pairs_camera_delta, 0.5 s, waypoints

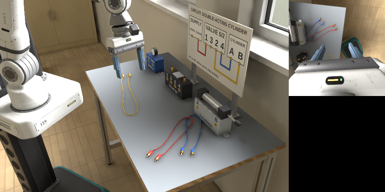R -45 -86 913, 16 90 40, -84 33 -43, 78. Base. Camera 765, -6 -84 -54

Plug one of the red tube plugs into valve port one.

position x=+13 y=-1 z=-12 rotation rx=-6.4 ry=+18.3 rz=+7.6 grip=-21 | base forward=+0 left=+0 turn_left=+0.0
